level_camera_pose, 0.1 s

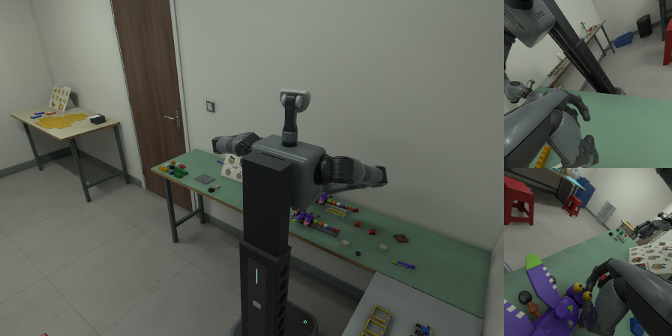R 268 1057 1492, -1 100 -1, -91 0 42, 4, tips 17 31 107, 25 58 108, 6 45 63, -14 43 57. L -49 965 1779, 0 100 -2, -29 2 96, 13, tips 17 -26 108, 26 -67 109, 6 -44 75, -13 -41 67. Base. Camera 1889, 0 46 89, 100 0 0
R567764623499600499409500542004t500500500i500500500m500500500r500500500 L488741695500600498471502596013t500500500i500500500m500500500r500500500 B500500500

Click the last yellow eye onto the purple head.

R567765623499600499409499542000t501506499i499494497 Lt500501501
